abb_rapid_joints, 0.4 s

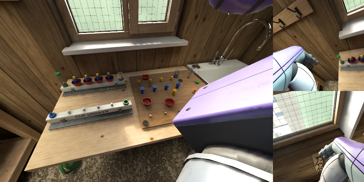R joints 55 113 -13 115 24 7 -123, 500 -317 574, 51 64 57, 81 -14 -57, 96, tips 15 -12 123, 21 106 124, 4 106 125, -13 107 122. L joints 129 12 -52 80 58 -115 53, 548 24 439, 0 0 -100, -100 0 0, 96, tips 15 12 123, 21 -106 124, 4 -106 125, -13 -107 122. Torso joints 427. Base. Head -44 44. Camera 147 -57 472, 52 -50 -70, -69 -72 0
T_ROB_R: MoveAbsJ [55.4,113.2,-12.8,115.5,24.0,6.8,-123.4], vmax, fine, tool0;
T_ROB_R: g_MoveTo 96.0;
T_ROB_R: Set_thumb [15.0,-12.1,123.1];
T_ROB_R: Set_index [21.1,105.7,124.2];
T_ROB_R: Set_middle [4.0,106.3,125.3];
T_ROB_R: Set_ring [-12.5,106.7,121.6];
T_ROB_L: MoveAbsJ [129.4,12.1,-51.5,80.0,58.3,-115.2,52.6], vmax, fine, tool0;
T_ROB_L: g_MoveTo 96.0;
T_ROB_L: Set_thumb [15.1,12.0,123.1];
T_ROB_L: Set_index [21.1,-105.7,124.2];
T_ROB_L: Set_middle [4.0,-106.2,125.3];
T_ROB_L: Set_ring [-12.5,-106.9,121.5];
Set_torso [426.7];
Set_base [0.0,0.0,0.0];
Set_head [-43.8,44.0];

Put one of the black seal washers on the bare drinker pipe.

T_ROB_R: MoveAbsJ [62.4,110.5,-29.0,121.7,56.9,-22.0,-110.1], vmax, fine, tool0;
T_ROB_R: Set_thumb [14.9,-12.0,123.1];
T_ROB_R: Set_index [21.1,105.6,124.3];
Set_base [0.1,0.1,0.0];
